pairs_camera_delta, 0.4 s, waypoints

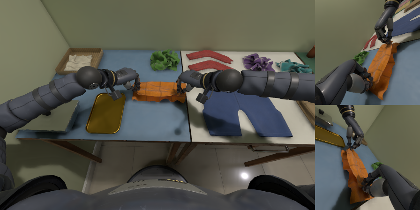R 105 -69 588, -18 37 91, -68 -72 15, 0, tips 15 39 125, 25 49 125, 7 51 127, -10 43 56, -22 42 51. L -98 -80 595, 19 37 91, -68 71 -15, 0, tips 15 -38 125, 24 -49 125, 3 -47 125, -10 -43 56, -22 -42 51. Base. Head 0 57. Camera 515, 0 -54 -84

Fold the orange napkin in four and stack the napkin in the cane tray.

R: position x=+0 y=+8 z=+1 rotation rx=-0.1 ry=+0.0 rz=-0.1 thumb thumb_x=+2 thumb_y=+20 thumb_z=-7 index index_x=-4 index_y=-9 index_z=-4 middle middle_x=-1 middle_y=-10 middle_z=-6 ring ring_x=+0 ring_y=+0 ring_z=+0 little little_x=+1 little_y=-1 little_z=+0 | L: position x=+0 y=+8 z=+1 rotation rx=-0.1 ry=+0.0 rz=+0.1 thumb thumb_x=+3 thumb_y=-24 thumb_z=-9 index index_x=-3 index_y=+11 index_z=-5 middle middle_x=+2 middle_y=+9 middle_z=-5 ring ring_x=+0 ring_y=+0 ring_z=+0 little little_x=+1 little_y=+1 little_z=+0 | base forward=+0 left=+0 turn_left=+0.0
